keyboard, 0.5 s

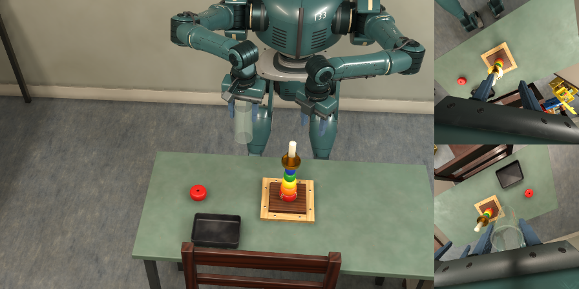R 38 1053 1135, 0 100 0, -96 0 29, 52. L 240 1122 1153, 1 100 0, 69 0 -72, 54. Base. Camera 1464, -2 72 70, 100 3 0

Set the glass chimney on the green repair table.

R> a125 f24 s11 q6 x5 L> a49 f27 s1 e9
